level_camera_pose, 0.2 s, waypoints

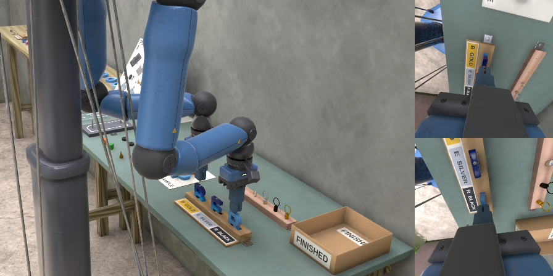R 114 773 1378, 0 100 0, 83 0 55, 2. L 15 758 1529, 0 100 0, 84 0 55, 2. Base. Camera 860, 2 38 92, 100 -5 0
R529693594500600500583500555002 L504690632500600500584500555002 B500500500

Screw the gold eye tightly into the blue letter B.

R528694594500600500583500555000 L504692632500600500584500555000
